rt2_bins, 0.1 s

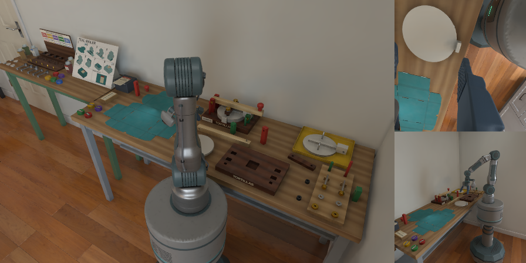R 236 194 186, -1 0 -100, -99 -13 1, 90. Base. Camera -508 -497 987, 60 50 -62, 63 -78 -2

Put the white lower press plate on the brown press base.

0 128 128 121 128 128 128 0 128 128 128
